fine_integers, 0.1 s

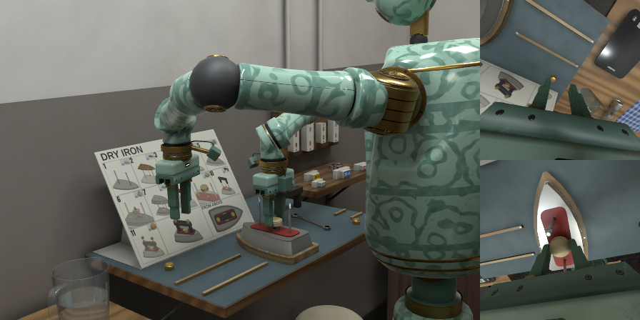R 380 49 82, -1 1 -100, -18 -98 -1, 37. L 496 282 152, 0 0 -100, -7 100 0, 36. Base. Camera -249 1285 525, 49 -84 -21, -87 -50 -3
37998,4929,8167,-31196,2891,136,3689,49606,28235,15194,1112,-31354,36,3552,0,0,0

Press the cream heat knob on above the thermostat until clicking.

38046,4943,7621,-31195,2894,136,2690,49607,28232,15192,1112,-31353,34,3552,-8,11,1
